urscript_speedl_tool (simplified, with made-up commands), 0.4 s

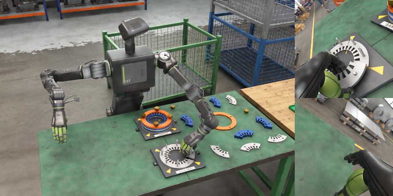R -472 1049 1309, 1 100 0, 16 0 -99, 96, tips 15 -12 123, 21 106 124, 4 106 125, -13 107 122, -28 104 102. L 223 1168 1309, -4 100 7, 95 2 30, 43, tips 15 -15 124, 21 -74 125, 4 -73 125, -12 -78 122, -28 -70 110. Base. Camera 1217, -1 53 85, 100 1 0

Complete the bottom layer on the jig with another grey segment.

right: speedl(in_tool([0.000, 0.000, 0.000, 0.00, 0.00, 0.00]), a=5)
right: rq_move(0)
right: set_thumb([0.000, 0.000, 0.000])
right: set_index([0.000, 0.000, 0.000])
right: set_middle([0.000, 0.000, 0.000])
right: set_ring([0.000, 0.000, 0.000])
right: set_little([0.000, 0.000, 0.000])
left: speedl(in_tool([-0.002, 0.001, 0.025, -0.02, 0.01, 0.00]), a=5)
left: rq_move(179)
left: set_thumb([0.000, 0.000, 0.000])
left: set_index([0.000, 0.000, 0.000])
left: set_middle([0.000, 0.000, 0.000])
left: set_ring([0.000, 0.000, 0.000])
left: set_little([0.000, 0.000, 0.000])
set_base([0.000, 0.000, 0.000])
